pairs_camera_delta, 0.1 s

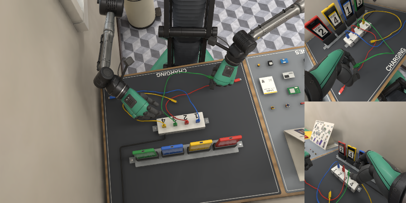R 21 25 907, 68 21 71, 40 69 -60, 13, tips 15 28 124, 16 67 125, 6 44 75, -10 40 66, -21 39 59. L 242 -94 1023, -13 4 99, 24 -97 7, 2, tips 18 -35 106, 18 -58 108, 6 -45 63, -10 -43 56, -22 -42 51. Base. Camera 1021, -10 -35 -93

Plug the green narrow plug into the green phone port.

R: position x=+0 y=-4 z=-3 rotation rx=-1.9 ry=+3.2 rz=-5.3 grip=-1 thumb thumb_x=+0 thumb_y=-1 thumb_z=+0 index index_x=+0 index_y=+0 index_z=+0 middle middle_x=+0 middle_y=+0 middle_z=+0 ring ring_x=+0 ring_y=+0 ring_z=+0 little little_x=+0 little_y=+0 little_z=+0 | L: position x=-35 y=+21 z=-19 rotation rx=+3.8 ry=-4.8 rz=+7.8 grip=-1 thumb thumb_x=+1 thumb_y=-9 thumb_z=-4 index index_x=+2 index_y=+9 index_z=-5 middle middle_x=+0 middle_y=+0 middle_z=+0 ring ring_x=+0 ring_y=+0 ring_z=+0 little little_x=+0 little_y=+0 little_z=+1 | base forward=+0 left=+0 turn_left=+0.0
